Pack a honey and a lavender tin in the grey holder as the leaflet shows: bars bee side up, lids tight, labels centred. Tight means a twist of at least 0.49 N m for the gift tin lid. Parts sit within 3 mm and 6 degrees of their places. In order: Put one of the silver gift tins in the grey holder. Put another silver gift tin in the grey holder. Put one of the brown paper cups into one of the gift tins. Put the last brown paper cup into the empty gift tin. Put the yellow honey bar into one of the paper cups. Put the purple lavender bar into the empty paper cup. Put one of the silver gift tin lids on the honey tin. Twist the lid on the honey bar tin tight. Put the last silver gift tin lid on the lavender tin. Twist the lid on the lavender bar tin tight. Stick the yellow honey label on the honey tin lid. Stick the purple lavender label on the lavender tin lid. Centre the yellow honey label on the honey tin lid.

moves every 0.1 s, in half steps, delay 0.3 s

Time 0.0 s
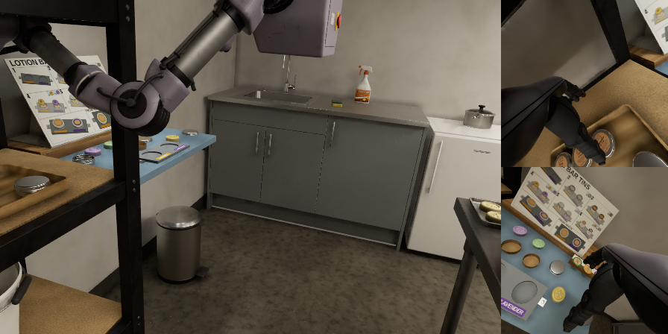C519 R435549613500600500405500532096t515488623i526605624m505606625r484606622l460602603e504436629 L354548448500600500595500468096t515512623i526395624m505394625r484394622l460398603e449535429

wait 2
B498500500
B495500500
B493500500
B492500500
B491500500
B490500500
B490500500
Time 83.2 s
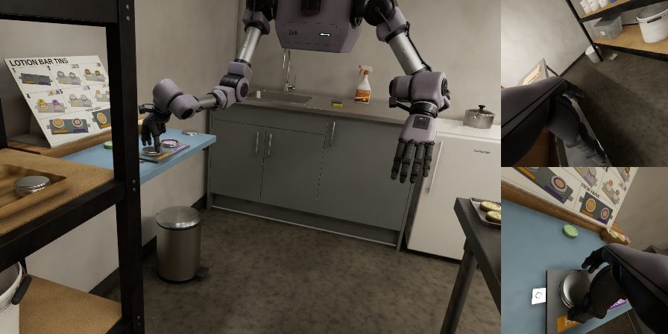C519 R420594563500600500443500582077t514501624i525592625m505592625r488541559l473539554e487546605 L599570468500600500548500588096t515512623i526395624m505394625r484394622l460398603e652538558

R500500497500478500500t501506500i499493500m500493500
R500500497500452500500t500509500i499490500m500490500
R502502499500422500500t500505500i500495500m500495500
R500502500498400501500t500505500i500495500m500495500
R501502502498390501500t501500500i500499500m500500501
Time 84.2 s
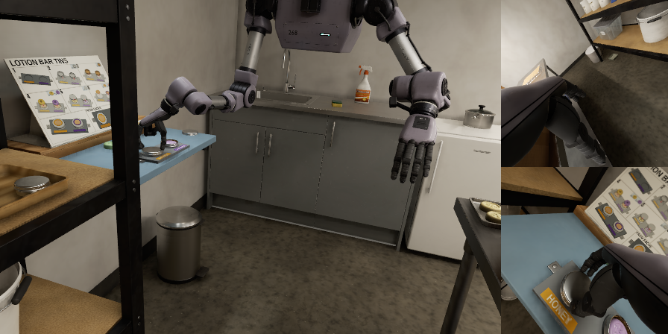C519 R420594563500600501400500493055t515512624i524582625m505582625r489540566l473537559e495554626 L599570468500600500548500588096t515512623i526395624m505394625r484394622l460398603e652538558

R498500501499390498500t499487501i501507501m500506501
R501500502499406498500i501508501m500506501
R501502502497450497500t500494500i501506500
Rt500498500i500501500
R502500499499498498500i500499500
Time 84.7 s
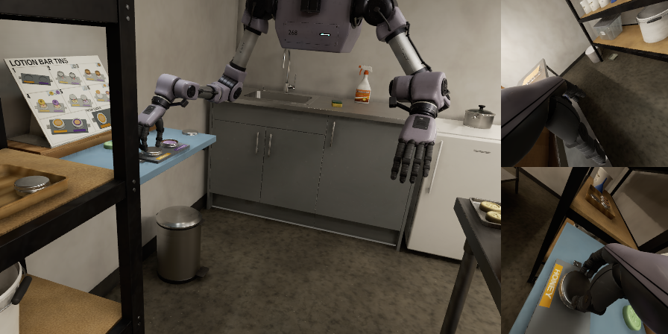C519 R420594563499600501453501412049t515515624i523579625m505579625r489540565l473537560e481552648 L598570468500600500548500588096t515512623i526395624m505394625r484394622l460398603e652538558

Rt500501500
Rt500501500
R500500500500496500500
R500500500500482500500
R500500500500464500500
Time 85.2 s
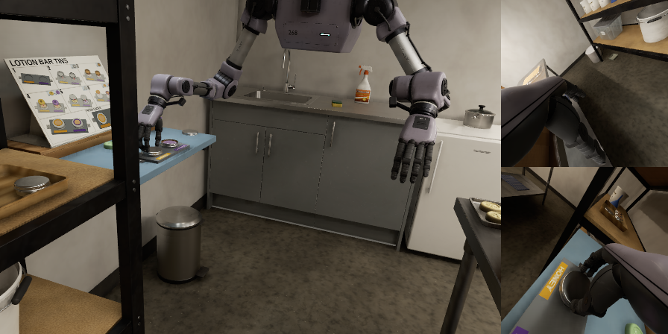C519 R420594563499600500466500406054t515513624i524581626m505581625r489540566l473537560e475549651 L599570468500600500548500588096t515512623i526395624m505394625r484394622l460398603e652538558

R500500500502442499500
R500500500500422497500
R499500498500412497500m500500501
R500500500499416498500
R500500500499448498500
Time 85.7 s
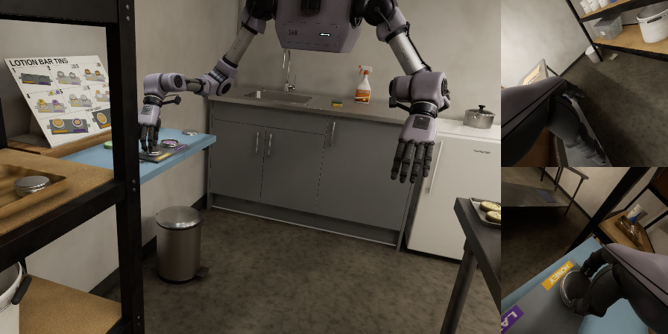C519 R420594563500600500506500400053t515513624i524581626m505580625r489540566l473537560e466545650 L599570468500600500548500588096t515512623i526395624m505394625r484394622l460398603e652538558

hold
hold
hold
Rm500501500
hold
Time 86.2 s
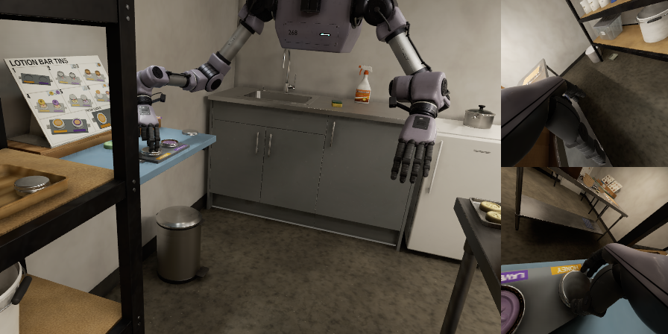C519 R420594562500600500544500410053t515513624i524581626m505581626r489540566l473537560e460542643 L599570468500600500548500588096t515512623i526395624m505394625r484394622l460398603e652538558

hold
R500502500
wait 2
R504514502t500502500i500498500m500498500
R508524503t500505500i500495500m500495500
R511530509503504500500
R512534511503508500500t500501500i500495500
R512536514504516499500t500501500
R510536515504530499500t501501500m500497502
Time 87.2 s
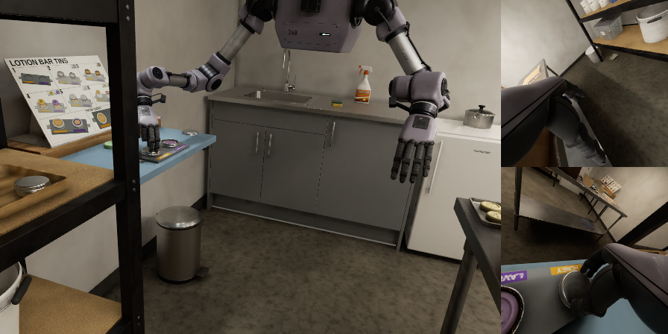C519 R420594562500600498544499410052t515512624i523579626m505579624r489540566l473537560e461542644 L598570468500600500548500588096t515512623i526395624m505394625r484394622l460398603e652538558

R510536515506564498500
R509538516505596496500t502506501m500500502
R511538517505610496500t503519499i499492499m500495501r500501498l500500498
R511538517505612496500t504531495i499486497m500489498r500500497l500500497
R512538514505612496500t505534493i499483497m500487498
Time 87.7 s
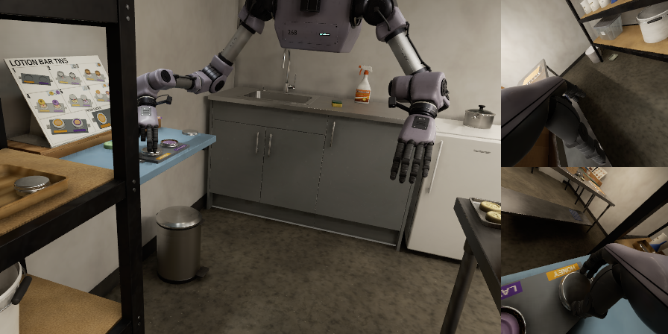C519 R421594561499600498519499402052t513510624i523577625m505577623r489540566l473537560e465544649 L598570468500600500548500588096t515512623i526395624m505394625r484394622l460398603e652538558

R513538512505614496500r500500497l500500497
R512538508504614499500t506528495i499483498m500498500r500500497
R512538508506616498500t506523496i499484498m500502501l500500498
R511538509505616496500t507519497i499486498m500505501r500500497l500500498
R511538509505612496500t507514499i499488499m500505502l500500498
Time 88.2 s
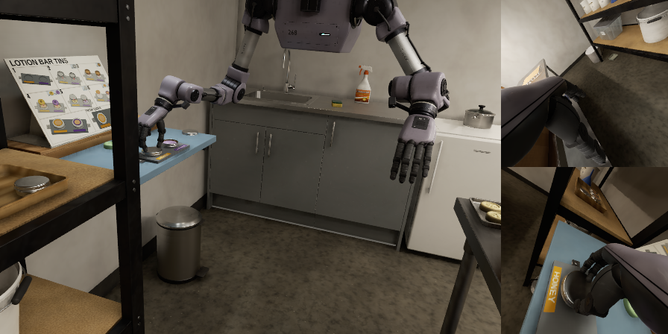C519 R420595563500600498421498439042t510516624i523580625m505565622r489540562l473537556e491555641 L598570468500600500548500588096t515512623i526395624m505394625r484394622l460398603e652538558

R511538509505584496500t507512499i499489499m500505501r500501497l500501498
R510538512505558496500t507510499i499490499m500504501l500501498
R512538514505544496500t508510500r500501498
R512538514505542496500r500501499l500501499
R514538514503534495500t509514499i499490499m500501501r500501499l500501499
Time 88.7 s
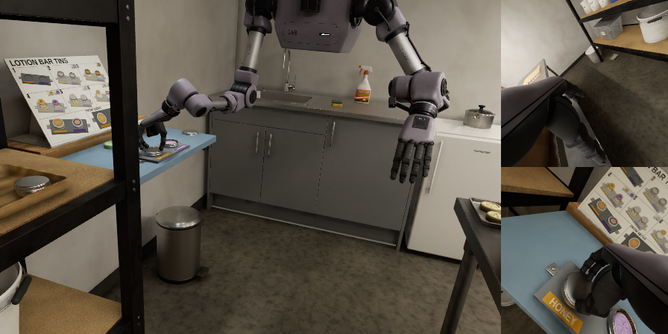C519 R420595562498600498403499523044t507515623i523579625m505569623r488541558l473538553e496554621 L598570468500600500548500588096t515512623i526395624m505394625r484394622l460398603e652538558

R514538514503524495500t509516499i499489499r500501499
R516538513505518496500t509518498i499489499r500501499l500501499
R516538513505516496500i499489499m500500501l500501499
R515538511502516496500
R513538512502518496500
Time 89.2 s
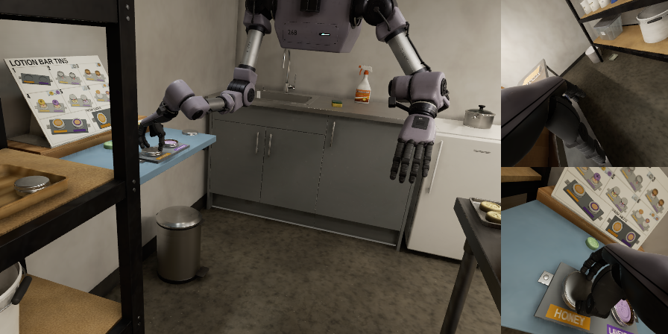C519 R420595562498600499412499548045t507514623i523578625m505571623r488542556l472539551e494552615 L598570468500600500548500588096t515512623i526395624m505394625r484394622l460398603e652538558

R515538511502528496500
R515538511502536496500
R515536511500532494500t510516499
R515536511502524493500
R515536511503518495500
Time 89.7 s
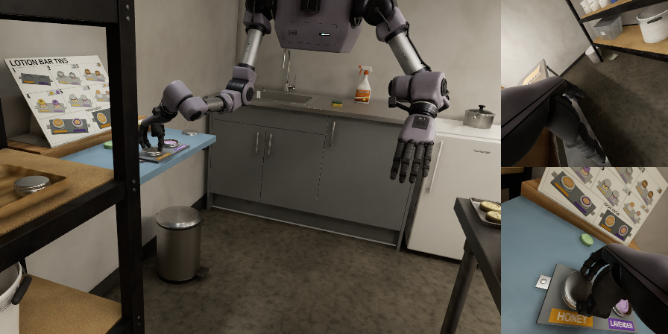C519 R420595563498600499420498560044t505515623i523579625m505570623r488543556l472540551e493550612 L598570468500600500548500588096t515512623i526395624m505394625r484394622l460398603e652538558

R516538513502518496500
R515536511500518494500
R516536510500518494500t510515499i499489499m500501501
R518538511502518496500
R518538511502518496500
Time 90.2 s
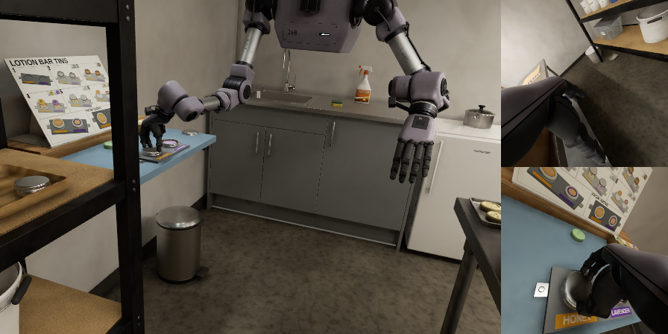C519 R420595563498600500432499573045t505515623i523579625m505570623r488543556l472540551e490548608 L598570468500600500548500588096t515512623i526395624m505394625r484394622l460398603e652538558

R518536511500518494500
R516536510500516494500
R516538510500516494500
R516538510500518494500
R518538511500528494500
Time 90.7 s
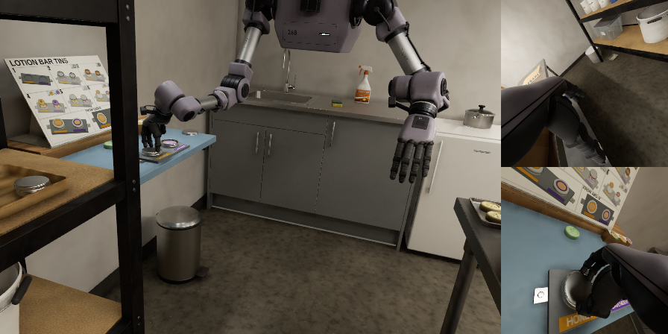C519 R420595563498600499443499582045t506515623i523579625m505570623r488543556l472540551e488546605 L598570468500600500548500588096t515512623i526395624m505394625r484394622l460398603e652538558

R518538511500536494500
R519536510500532494500t509516499
R519538510500524494500
R519538510500518494500
R519536510500516494500
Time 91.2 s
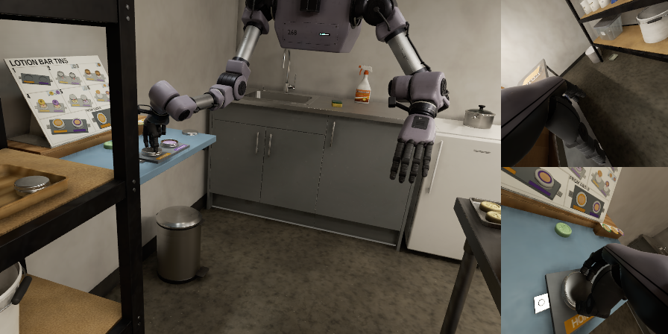C519 R419595563498600500461499592045t506514623i523578625m505571623r488543556l472540551e484543601 L598570468500600500548500588096t515512623i526395624m505394625r484394622l460398603e652538558

R519538510500518494500
R519538510500516494500
R519536510500512494500
hold
hold
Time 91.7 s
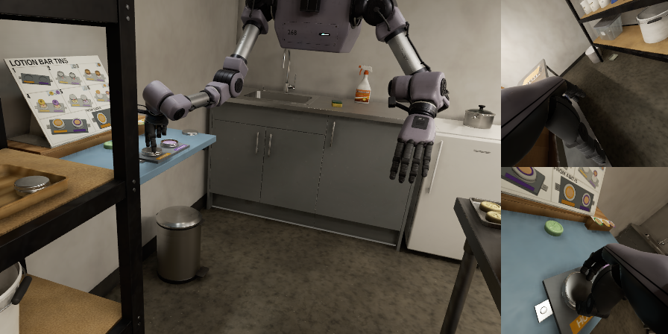C519 R419595563498600500474499596045t506514623i523578625m505571623r488543556l472540551e482540598 L598570468500600500548500588096t515512623i526395624m505394625r484394622l460398603e652538558

R515524505499500496500t509517499
R510510502499494496500t508513500i499492500m500502502r500499502l500499502
R506504500500486497500t507504501i500497501m500507502r500499505l500499504
R503500500500474497500t505498501i500501501m500510502r500498509l500499506
R500500500500448497500t504497500i500501500m500510501r500498508l500500506
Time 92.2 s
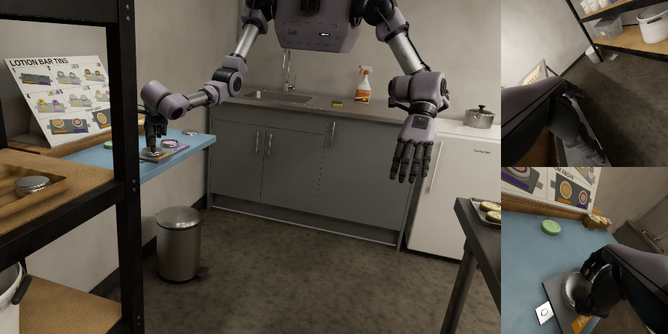C519 R419595563498600500475500597045t508515623i523579625m505571623r488543556l472540551e482540598 L598570468500600500548500588096t515512623i526395624m505394625r484394622l460398603e652538558

R498502501500424500500t502496500m500508501r500499505l500499505
R501502502498412501500t501498500r500500502
R501502502498406501500m500504501r500500501
R498502501500406500500t499500500m500502501
R498502501500408500500
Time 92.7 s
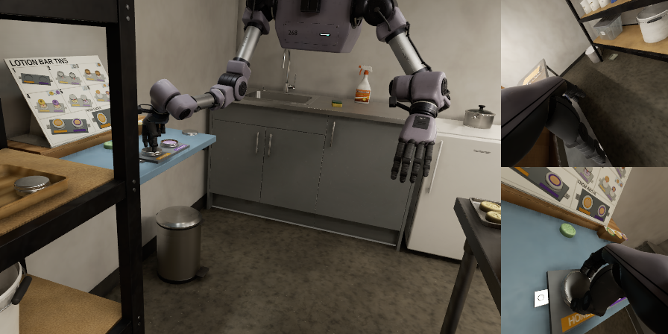C519 R420594563500600500442500581052t515513624i524581626m505580625r489540565l473539558e487546604 L599570468500600500548500588096t515512623i526395624m505394625r484394622l460398603e652538558

R500502500498408501500m500499500
R500500500498412501500m500497500
R500500500498446501500
R500500500497478500500i500499500
hold
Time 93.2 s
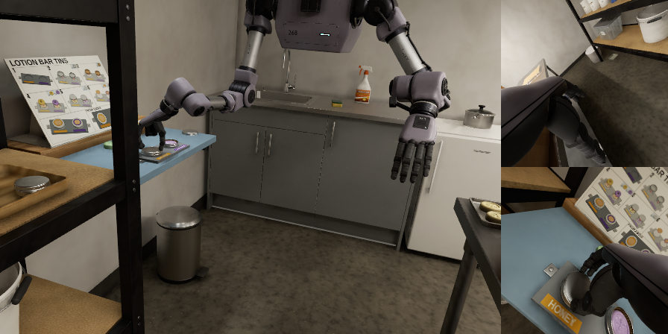C519 R420594563500600501400500503055t515512624i524581626m505583626r489540566l473538559e495555627 L599570468500600500548500588096t515512623i526395624m505394625r484394622l460398603e652538558

Rm500499499
R500504500t500502500i500498500
R503512503t500505500i500495500
R505522506500502500500
R509528508502504499500t501500500i500495500
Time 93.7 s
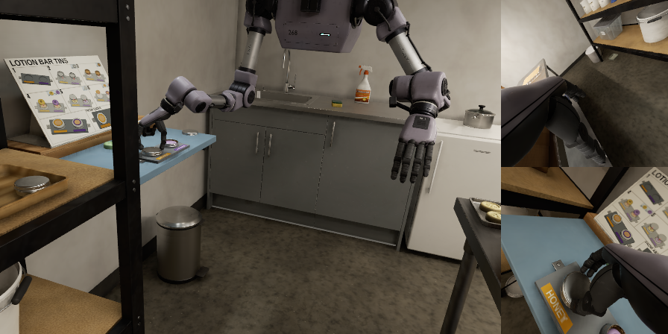C519 R420594563500600500401500486054t515512624i524581626m505581626r489540566l473538559e495555630 L599570468500600500548500588096t515512623i526395624m505394625r484394622l460398603e652538558

R513534510502508499500t501500500i499495500
R513536510502516499500m500500501
R515536511503524497500i499495500
R515536511503534497500i499495500
R516538513503540497500t503507500i500496499m500497499
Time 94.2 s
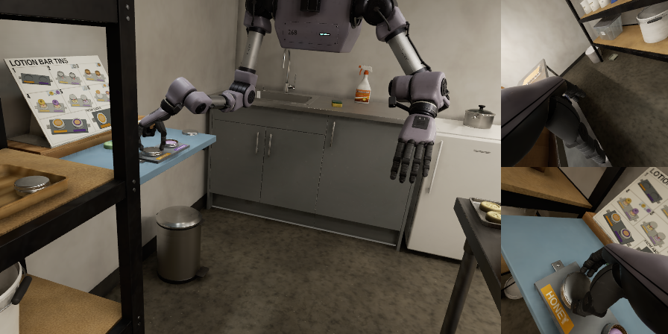C519 R420595562499600499400499490053t513512624i523578626m505581625r489540566l473538559e496555630 L598570468500600500548500588096t515512623i526395624m505394625r484394622l460398603e652538558

R516538515505542496500t504519498i499491498m500491498r500500497l500500498
R516538515505540496500t505530494i499485497m500485496
R516538513505532496500t506533494i499483498m500485497r500500497l500500497
R516538513505522496500r500500497
R516538513505518496500i499484497r500500497l500500498
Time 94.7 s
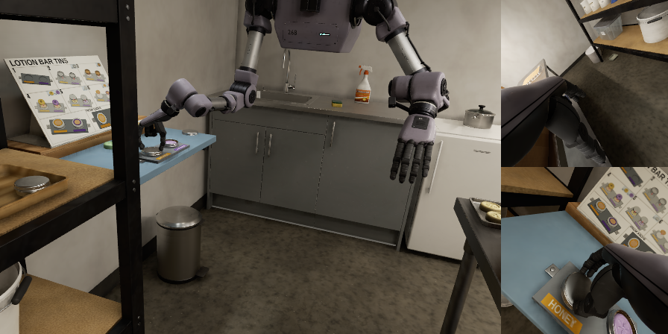C519 R420595563499600498402499521051t510513623i523577625m505581625r489540565l473538558e496554622 L598570468500600500548500588096t515512623i526395624m505394625r484394622l460398603e652538558

R517538514503518495500t511532493i499484497l500500498
R507504505500498500500r500501497l500500498
hold
R503506503500498500500r500501497l500501498
hold
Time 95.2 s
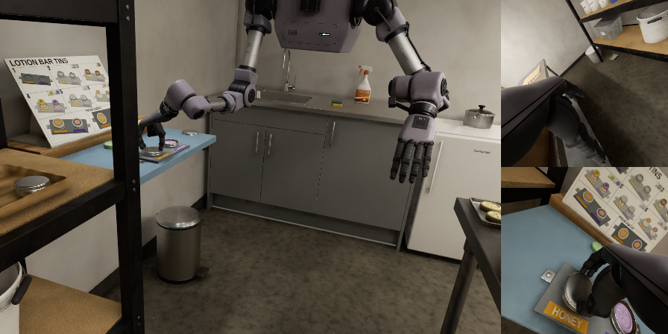C519 R419595562498600499406498535050t505513623i523577625m505581625r489540560l473538555e495553619 L598570468500600500548500588096t515512623i526395624m505394625r484394622l460398603e652538558

R503506500
Rt506531494r500501499l500501498
R503508500500492500500t506523497i499490499m500491498r500501501l500500499
R503510500500482500500t505499503i501508503m500507501r500499505l500499504
R503508500500484500500t503480500i502520501m500520500l500500506
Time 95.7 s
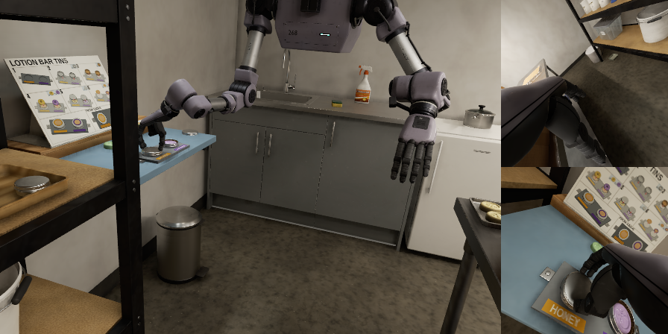C519 R420594563498600499405498532050t510514624i523578626m505581625r488541557l473539553e495553620 L598570468500600500548500588096t515512623i526395624m505394625r484394622l460398603e652538558

R504506502t503477500i502526499m500522500r500499506l500500506
R503492510t503474497i502522496m500518499r500499505l500499504
R505468522t502485497i501510497m500507499
R510466552501508502500t501495499i500502500
R520482585502514499500t500501500r500500501
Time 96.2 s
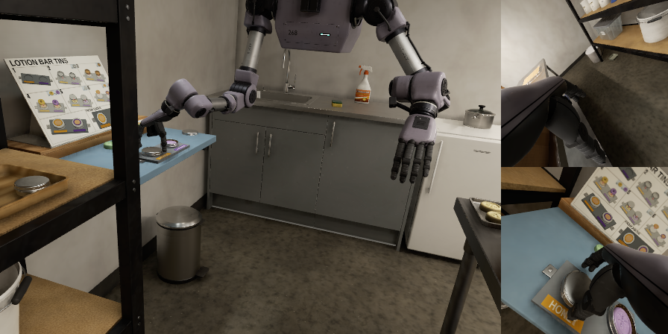C519 R421594564498600499403499523094t515493624i526602625m505602625r489540564l473539558e496554623 L599570468500600500548500588096t515512623i526395624m505394625r484394622l460398603e652538558

R525494607502518499500 L501502502
R525498610502518499500
R524500608502518499500
R525500607502518499500
R525500610502518499500
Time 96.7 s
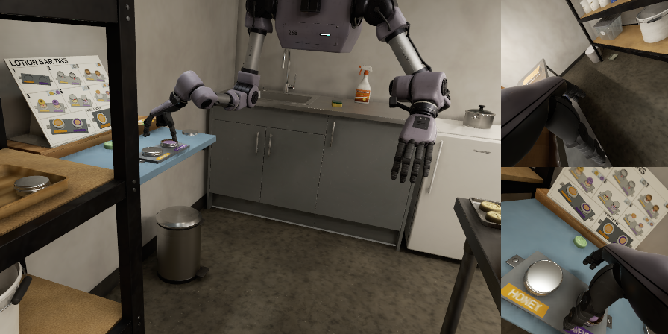C519 R426589585498600499406499534096t516489623i526604625m505604625r489540566l473538559e499556641 L599570468500600500548500588096t515512623i526395624m505394625r484394622l460398603e652538558

R525500607502518499500
R525500607502518499500
R525500607502518499500
R525500610502518499500
R523500607500518497500
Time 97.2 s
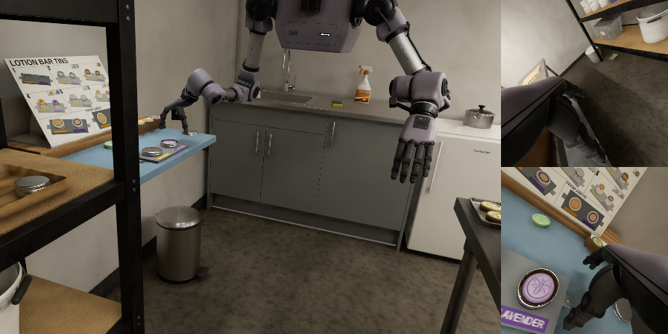C519 R432589613499600500413499549096t516489623i526604625m505604625r489540566l473538559e500552669 L599570468500600500548500588096t515512623i526395624m505394625r484394622l460398603e652538558

R523500604500516497500
R523500604502516499500
R520500585500514500500
R514500559500510500500
R507500530502506499500
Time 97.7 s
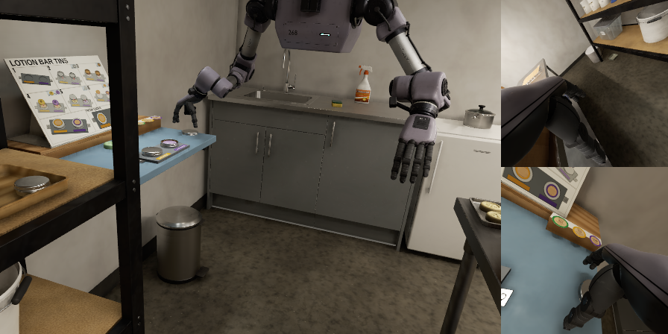C519 R438589639500600500421500561096t516489623i526604625m505604625r489540566l473538559e494536695 L599570468500600500548500588096t515512623i526395624m505394625r484394622l460398603e652538558

R503502513
hold
hold
hold
hold
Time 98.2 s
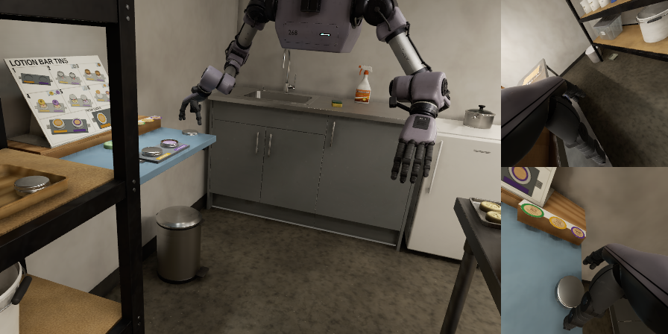C519 R441589650500600500425500566096t516489623i526604625m505604625r489540566l473538559e487520708 L599570468500600500548500588096t515512623i526395624m505394625r484394622l460398603e652538558

hold
hold
R500498500
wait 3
R498520501t499507501i500496500m500496500
R495540504t499509501i499493500m500494500
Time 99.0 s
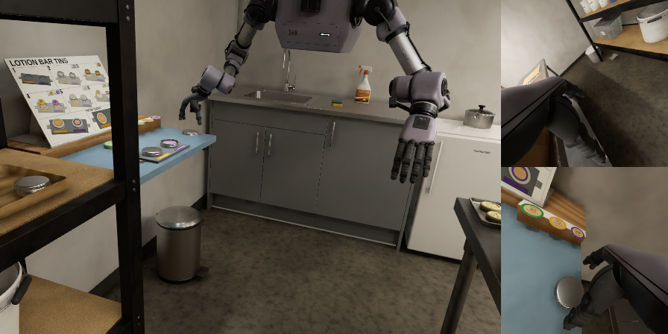C519 R441589651500600501425499566096t516489623i526604625m505604625r489540566l473538559e486519709 L599570468500600500548500588096t515512623i526395624m505394625r484394622l460398603e652538558

R498552504m500494500
R498548501t500502500i500498500m500499500
R500536500497500500500t500506501i500497501m500496501r500500499
R500522500t501500500i500498500m500497500r500501500
Ri500498500m500497500r500501500
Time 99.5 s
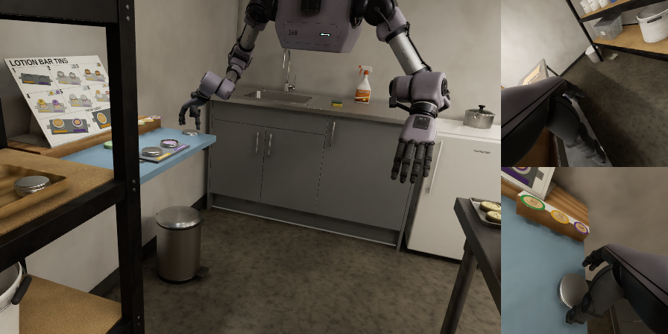C519 R440597651500600501425500566085t515498624i525597625m505598625r489540566l473538559e494527705 L599570468500600500548500588096t515512623i526395624m505394625r484394622l460398603e652538558

Rt500498500r500500501
R500502500500500500500
R500502500
Rt500501500i500498500m500498501
Rt500505499i499494500m500494500
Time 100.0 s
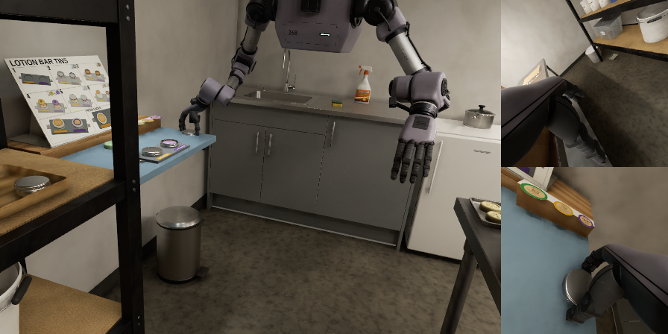C519 R440601651500600500425500566082t515498625i525595625m505596625r489540566l473538559e496528704 L599570468500600500548500588096t515512623i526395624m505394625r484394622l460398603e652538558

Rt500508499i499491500m500491500
Rt500510500i499494500m500489500
Rt500505500i499494500m500495500
Rt500501500i500499500m500495500
Rt500508500i500495500m500498500r500500499
Rt501517500i499492500m500494500r500500497l500500498
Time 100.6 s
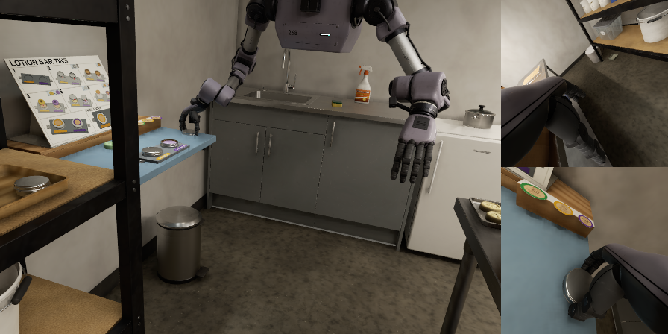C519 R440601651500600500425500566067t515506624i524588625m505588625r489540567l473538559e496528704 L599570468500600500548500588096t515512623i526395624m505394625r484394622l460398603e652538558

R502498499t501524499i499489500m500492500
R502484499t502522499r500500497l500500497
R500466497t502521498i499487500m500490499r500500497
R496450483r500500497l500500498
R492444462500498500500r500500497l500500498
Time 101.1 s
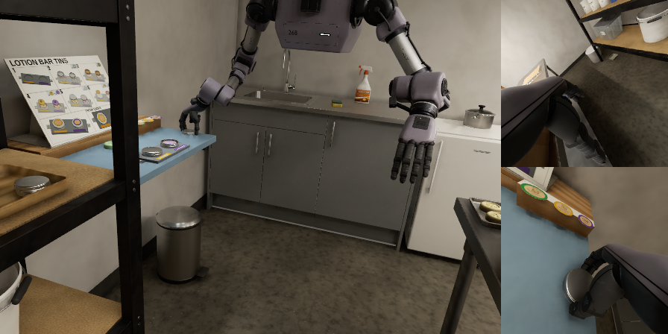C519 R441600651500600500425500566065t514508625i524588625m505588625r489540564l473538557e495527705 L599570468500600500548500588096t515512623i526395624m505394625r484394622l460398603e652538558

R491448440500482500500
R489460428500464500500r500501497l500500498
R490478417500450500500
R487494411500444500500t502520498r500501497l500501498
R489502410500438500500
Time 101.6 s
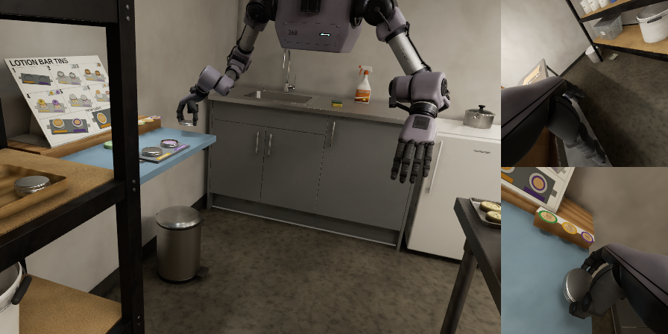C519 R439587642500600500419500559065t515508624i524587625m505587625r489540560l473538555e490527703 L599570468500600500548500588096t515512623i526395624m505394625r484394622l460398603e652538558

R486502409500430500500
R487500411498424501500i499488500m500491499r500501499l500501499
R486500412498418501500m500492499
R488500418497414500500t502519499r500502499l500501499
R489500423497410500500l500501499
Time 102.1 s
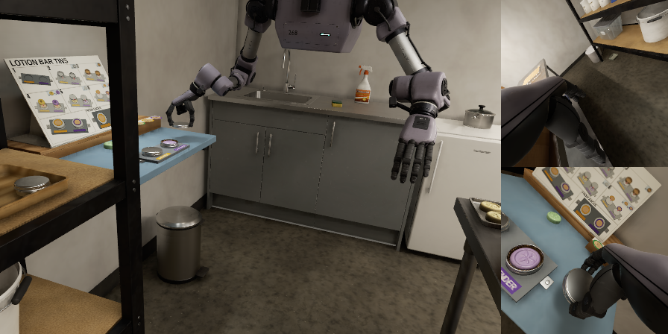C519 R435586616500600501400500499065t515507624i524587626m505587625r488542556l473539552e495540691 L599570468500600500548500588096t515512623i526395624m505394625r484394622l460398603e652538558

R490500430497406500500t502520499
R490502435499406498500
R492500444499406498500t502521498i499488499m500491499
R493500451499404498500t502522498
R494500463499406498500
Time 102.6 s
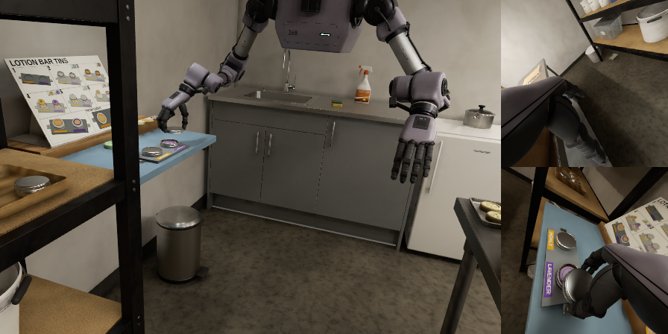C519 R432586596500600501433501426065t515507625i524587626m505587625r488543555l472540551e478534690 L599570468500600500548500588096t515512623i526395624m505394625r484394622l460398603e652538558

R494502471497408497500
R496504480497412497500t502521498
R497506487499416498500
R499508493499420498500
R500508497500426497500
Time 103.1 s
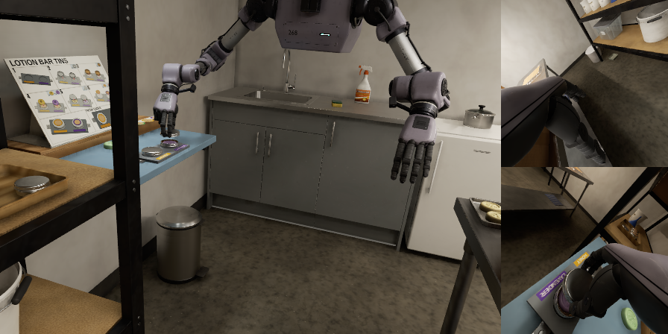C519 R431586587499600501503501400064t515507625i524587625m505587625r488543555l472540551e460525686 L599570468500600500548500588096t515512623i526395624m505394625r484394622l460398603e652538558

R501506502500434497500
R501506502500440497500
R501508502502448499500t502520499i499489500m500492499
R502508499502458499500
R501506502502474499500
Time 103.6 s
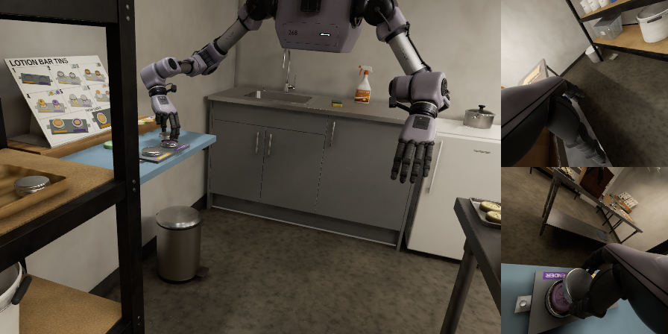C519 R431588586499600499569500427064t515507625i524587625m505587625r488543555l472540551e454530670 L599570468500600500548500588096t515512623i526395624m505394625r484394622l460398603e652538558

R498504501502488499500t502521498i499488500m500491499
R498502501t502522498
hold
hold
R497504515
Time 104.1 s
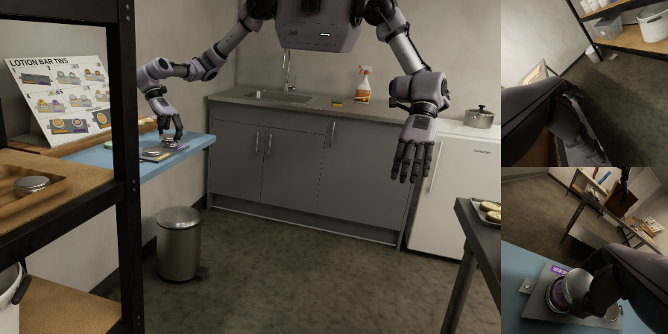C519 R431589586500600500583500444065t515507625i524587626m505587625r488543555l472540551e454534662 L599570468500600500548500588096t515512623i526395624m505394625r484394622l460398603e652538558

R493510529
R492518531
R496522520
R497516508
R495510504
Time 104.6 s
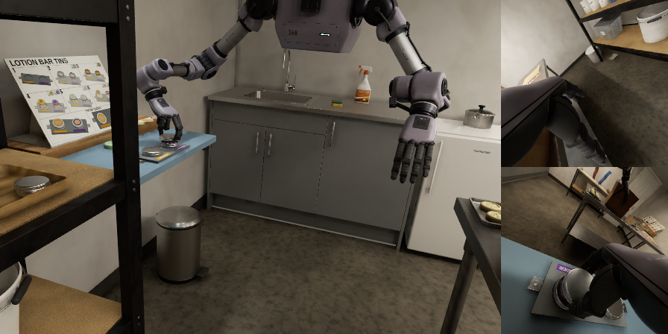C519 R429592590500600500583500444064t515507625i524587626m505587625r488543555l472540551e454532666 L599570468500600500548500588096t515512623i526395624m505394625r484394622l460398603e652538558

R496506498
R500504494
R503504495
R505504496
R507506499
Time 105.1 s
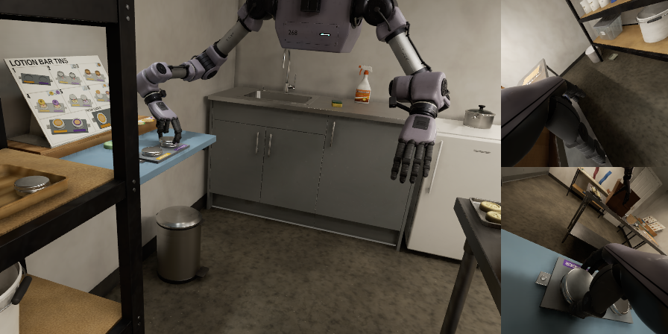C519 R429594591500600500583500444064t515507625i524587626m505586625r488543555l472540551e454533666 L599570468500600500548500588096t515512623i526395624m505394625r484394622l460398603e652538558

R508506501
R505506503
R502508506
R500508506
R498510507
